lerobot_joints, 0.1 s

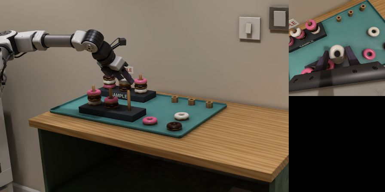R joints -59 99 82 123 115 78 -73, 777 -13 145, 63 5 -78, 8 -100 1, 49. Torso joints 600. Camera -260 -1463 624, 59 76 -29, 78 -62 -5
{"j1.pos": -59.1, "j2.pos": 98.7, "j3.pos": 82.0, "j4.pos": 123.0, "j5.pos": 115.1, "j6.pos": 78.4, "j7.pos": -72.8, "grip.pos": 45, "t1.pos": 600.5}

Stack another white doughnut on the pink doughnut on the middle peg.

{"j1.pos": -65.8, "j2.pos": 98.9, "j3.pos": 80.4, "j4.pos": 127.9, "j5.pos": 114.4, "j6.pos": 80.6, "j7.pos": -75.5, "grip.pos": 44, "t1.pos": 600.5}
